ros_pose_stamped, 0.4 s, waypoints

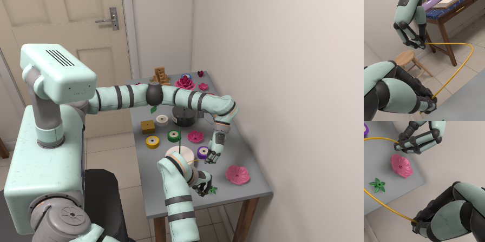R 459 -94 961, 3 -9 -100, 96 28 1, 0, tips 11 36 104, 17 40 105, 3 39 105. L 521 37 951, -34 2 -94, 13 99 -3, 0, tips 12 -38 105, 18 -42 105, 4 -38 105. Base. Camera 265 -609 1754, 18 72 -67, 97 -23 1
right_pose: {position: {x: 0.4592, y: -0.0936, z: 0.9606}, orientation: {x: 0.601, y: 0.798, z: -0.025, w: 0.039}}
right_gripper: {position: 0.0000}
right_thumb: {thumb_x: 0.0113, thumb_y: 0.0359, thumb_z: 0.1037}
right_index: {index_x: 0.0173, index_y: 0.0398, index_z: 0.1047}
right_middle: {middle_x: 0.0033, middle_y: 0.0388, middle_z: 0.1046}
left_pose: {position: {x: 0.5212, y: 0.0367, z: 0.9511}, orientation: {x: -0.069, y: -0.983, z: 0.003, w: 0.171}}
left_gripper: {position: 0.0000}
left_thumb: {thumb_x: 0.0121, thumb_y: -0.0376, thumb_z: 0.1050}
left_index: {index_x: 0.0176, index_y: -0.0421, index_z: 0.1055}
left_middle: {middle_x: 0.0038, middle_y: -0.0375, middle_z: 0.1050}
base: {forward: 0.0000, left: 0.0000, turn_left: 0.000}

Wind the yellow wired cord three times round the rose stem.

right_pose: {position: {x: 0.4735, y: -0.0869, z: 0.9823}, orientation: {x: 0.564, y: 0.823, z: -0.035, w: 0.057}}
right_thumb: {thumb_x: 0.0137, thumb_y: 0.0449, thumb_z: 0.1005}
right_index: {index_x: 0.0166, index_y: 0.0329, index_z: 0.1020}
right_middle: {middle_x: 0.0037, middle_y: 0.0371, middle_z: 0.1033}
left_pose: {position: {x: 0.5159, y: 0.0604, z: 0.9701}, orientation: {x: 0.065, y: -0.971, z: 0.033, w: 0.227}}
left_thumb: {thumb_x: 0.0138, thumb_y: -0.0503, thumb_z: 0.1006}
left_index: {index_x: 0.0165, index_y: -0.0320, index_z: 0.1021}
left_middle: {middle_x: 0.0040, middle_y: -0.0341, middle_z: 0.1032}
base: {forward: 0.0009, left: 0.0000, turn_left: 0.000}
